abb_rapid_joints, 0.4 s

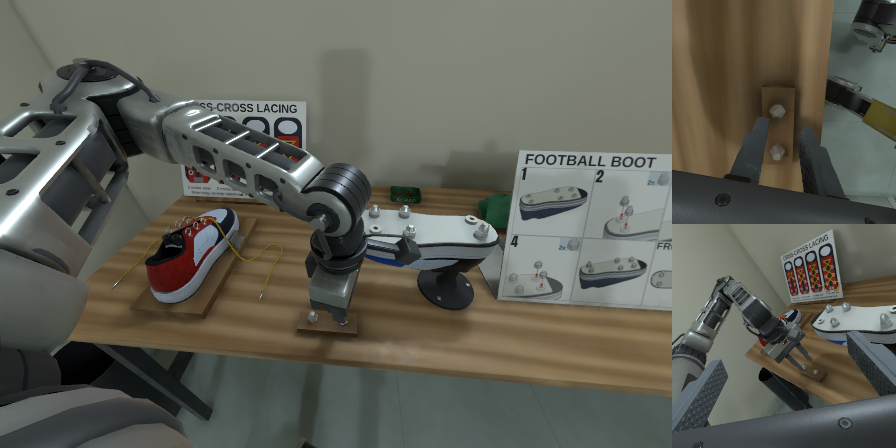R joints 22 41 31 134 -59 84 9, 299 -191 340, 28 95 -16, 88 -32 -36, 110. L joints 107 40 -108 131 -88 75 6, 320 112 90, 6 -3 -100, -99 -11 -6, 29. Torso joints 344. Base. Camera 119 35 429, 72 32 -62, 41 -91 0
T_ROB_R: MoveAbsJ [22.1,41.3,31.1,134.4,-59.1,84.1,9.2], vmax, fine, tool0;
T_ROB_R: g_MoveTo 110.0;
T_ROB_L: MoveAbsJ [107.1,39.8,-107.5,131.5,-87.8,75.0,6.3], vmax, fine, tool0;
T_ROB_L: g_MoveTo 28.5;
Set_torso [343.8];
Set_base [0.0,0.0,0.0];

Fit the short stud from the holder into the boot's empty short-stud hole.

T_ROB_R: MoveAbsJ [21.9,41.2,31.2,134.3,-59.1,84.2,9.1], vmax, fine, tool0;
T_ROB_L: MoveAbsJ [104.6,38.4,-109.2,126.8,-86.8,75.3,-13.9], vmax, fine, tool0;
